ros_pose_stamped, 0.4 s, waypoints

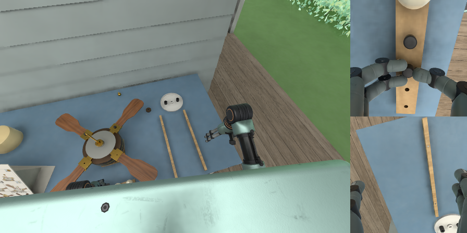R 358 -270 246, 0 0 -100, 0 100 0, 126, tips 0 -75 146, 12 74 147, -12 74 147. L 183 398 24, 0 1 -100, -99 -17 0, 6, tips 0 13 129, 12 -10 131, -12 -9 131. Base. Camera 118 -6 917, 50 -5 -87, -10 -99 0
right_pose: {position: {x: 0.3578, y: -0.2702, z: 0.2465}, orientation: {x: 0.000, y: -1.000, z: 0.000, w: 0.001}}
right_gripper: {position: 0.1261}
right_thumb: {thumb_x: 0.0000, thumb_y: -0.0749, thumb_z: 0.1456}
right_index: {index_x: 0.0115, index_y: 0.0737, index_z: 0.1467}
right_middle: {middle_x: -0.0115, middle_y: 0.0737, middle_z: 0.1467}
left_pose: {position: {x: 0.1825, y: 0.3984, z: 0.0242}, orientation: {x: -0.765, y: 0.645, z: 0.002, w: 0.003}}
left_gripper: {position: 0.0059}
left_thumb: {thumb_x: 0.0000, thumb_y: 0.0135, thumb_z: 0.1292}
left_index: {index_x: 0.0115, index_y: -0.0102, index_z: 0.1314}
left_middle: {middle_x: -0.0115, middle_y: -0.0088, middle_z: 0.1309}
base: {forward: 0.0000, left: 0.0000, turn_left: 0.000}

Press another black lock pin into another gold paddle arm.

right_pose: {position: {x: 0.3575, y: -0.2703, z: 0.2466}, orientation: {x: 0.000, y: -1.000, z: 0.000, w: 0.001}}
right_index: {index_x: 0.0115, index_y: 0.0736, index_z: 0.1468}
right_middle: {middle_x: -0.0115, middle_y: 0.0736, middle_z: 0.1468}
left_pose: {position: {x: 0.1992, y: 0.3994, z: 0.1206}, orientation: {x: -0.754, y: 0.657, z: 0.021, w: -0.014}}
left_gripper: {position: 0.0000}
left_thumb: {thumb_x: 0.0000, thumb_y: 0.0095, thumb_z: 0.1270}
left_index: {index_x: 0.0115, index_y: -0.0041, index_z: 0.1275}
left_middle: {middle_x: -0.0115, middle_y: -0.0045, middle_z: 0.1287}
base: {forward: 0.0000, left: -0.0002, turn_left: 0.000}
